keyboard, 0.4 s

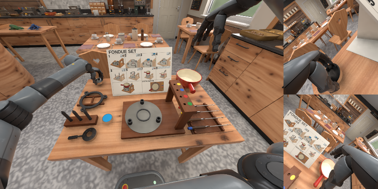R 260 127 420, 0 100 0, -13 0 99, 96, tips 17 -13 122, 29 106 123, 6 107 125, -18 107 121. L -336 444 592, 1 100 -1, -20 -1 -98, 58, tips 17 -10 124, 27 -85 125, 6 -85 125, -13 -42 58. Base. Camera 1286, 0 71 70, 100 0 0

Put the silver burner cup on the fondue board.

L> d27 r17 s66 e15 x15 ring 0 -1 -1
